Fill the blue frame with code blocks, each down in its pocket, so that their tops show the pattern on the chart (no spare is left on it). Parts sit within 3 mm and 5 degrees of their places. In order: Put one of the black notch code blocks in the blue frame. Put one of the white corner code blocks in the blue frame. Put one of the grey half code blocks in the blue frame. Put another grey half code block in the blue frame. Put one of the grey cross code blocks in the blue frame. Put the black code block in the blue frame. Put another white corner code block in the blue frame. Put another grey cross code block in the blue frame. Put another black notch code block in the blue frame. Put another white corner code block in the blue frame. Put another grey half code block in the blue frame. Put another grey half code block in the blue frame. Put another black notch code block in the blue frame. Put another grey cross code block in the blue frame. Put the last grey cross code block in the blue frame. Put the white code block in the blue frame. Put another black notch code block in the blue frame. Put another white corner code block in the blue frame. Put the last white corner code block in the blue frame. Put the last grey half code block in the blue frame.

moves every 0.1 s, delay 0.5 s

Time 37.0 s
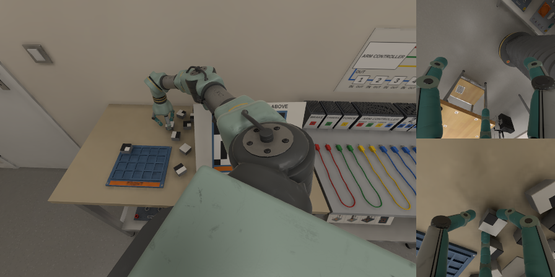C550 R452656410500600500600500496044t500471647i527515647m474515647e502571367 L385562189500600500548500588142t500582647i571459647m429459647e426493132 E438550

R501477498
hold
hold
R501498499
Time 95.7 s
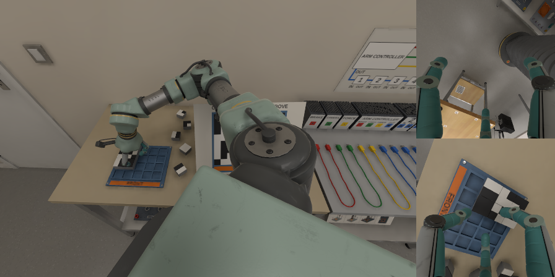C550 R427644355475597505509498600060t500462646i533519647m467519646e507567370 L385562189500600500548500588142t500582647i571459647m429459647e426493132 E438550

R538503569507510489500
R538506568510510492500
R536507565511510495500
R533508559511509496500
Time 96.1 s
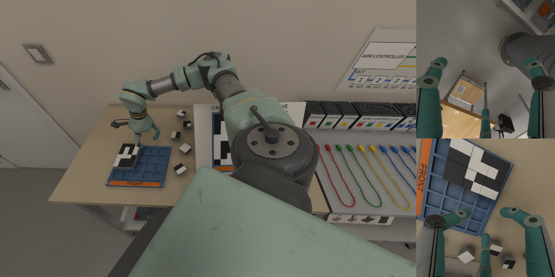C550 R438642376489599502519500598060t500462646i533519647m467519646e512562371 L385562189500600500548500588142t500582647i571459647m429459647e426493132 E438550

R529508550509508497500
R525508542508506498500
R519507533507505498500
R514505525506504499500
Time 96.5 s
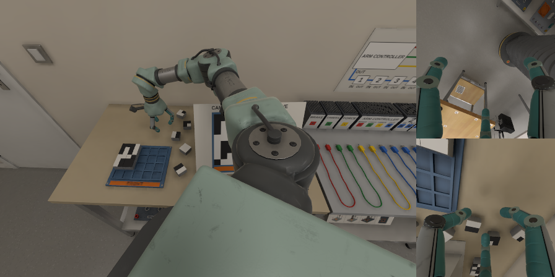C550 R452643400504600508531491595060t500462646i533519647m467519646e512561372 L385562189500600500548500588142t500582647i571459647m429459647e426493132 E438550

R510503517
R507501511503502500500
R504500505
hold
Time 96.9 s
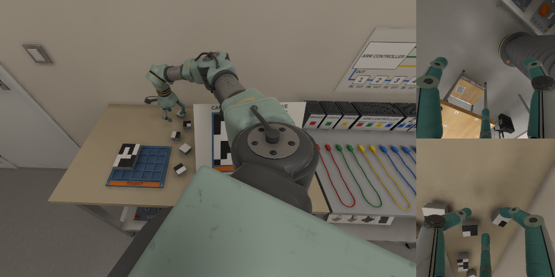C550 R462646419509598518540480590060t500462646i533519647m467519646e511563371 L385562189500600500548500588142t500582647i571459647m429459647e426493132 E438550

R502499500
hold
hold
hold
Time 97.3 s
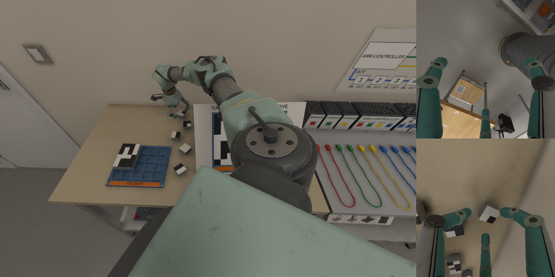C550 R466648427511597522543475587060t500462646i533519647m467519646e510565370 L385562189500600500548500588142t500582647i571459647m429459647e426493132 E438550

hold
hold
R500498498
R500498497
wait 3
R501505499
R501511499
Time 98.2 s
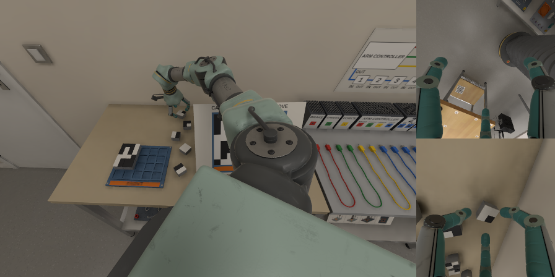C550 R467648428511597523543474587060t500462646i533519647m467519646e510566370 L385562189500600500548500588142t500582647i571459647m429459647e426493132 E438550

R500517499
R501517499t500502500i498499500m502499500
R501514499t500503499i495498499m504498499
R501511499t500503500i497499500m502499500
R501506499t500501500i498499500m502499500
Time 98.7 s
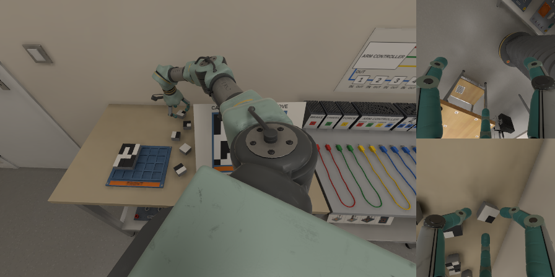C550 R467649428511597523543474586060t500462646i533519647m467519646e510566370 L385562189500600500548500588142t500582647i571459647m429459647e426493132 E438550

Rt500503499i496498499m504498499
R501500499t500504500i496498500m504498500
hold
R501498500t500503501i497498501m502498501
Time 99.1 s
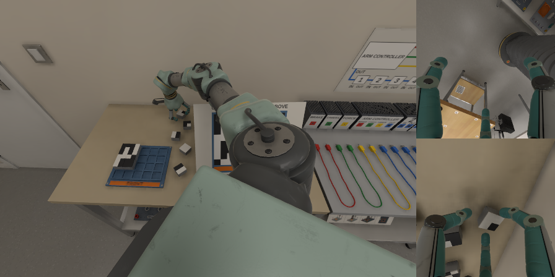C550 R467655428511597523543474587057t500464646i532518646m468518646e507570369 L385562189500600500548500588142t500582647i571459647m429459647e426493132 E438550

Rt500504501i496498501m503498501
R502496500t500499500i499499500m501500500
R502492499t500502499i495498498m505498498
R502483499
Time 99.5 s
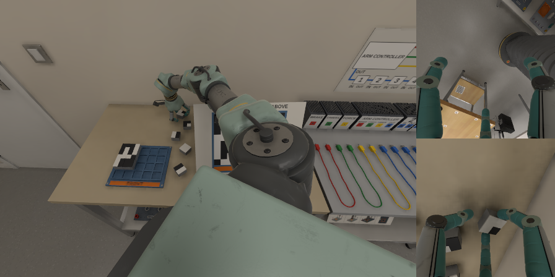C550 R467657428511597523543474587049t500467646i528516646m472516646e506571368 L385562189500600500548500588142t500582647i571459647m429459647e426493132 E438550

R501474499t500505499i493497498m507497498
R501468499
R501468498
R501477498
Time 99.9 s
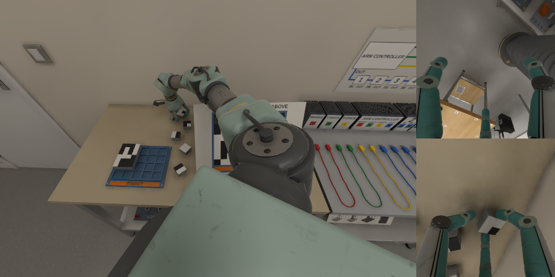C550 R467657428511597523543474587044t500471647i526515647m472515647e505571368 L385562189500600500548500588142t500582647i571459647m429459647e426493132 E438550

R501487498i494499498
hold
hold
hold
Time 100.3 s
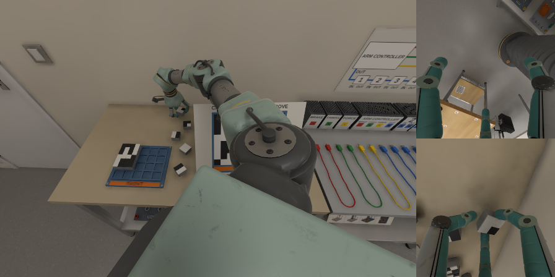C550 R467650428511597523543474587040t500474645i525513646m473513646e509567370 L385562189500600500548500588142t500582647i571459647m429459647e426493132 E438550

R497497492499502501500
R493495484498505502500
R487492473497510504500
R482491464496513505500
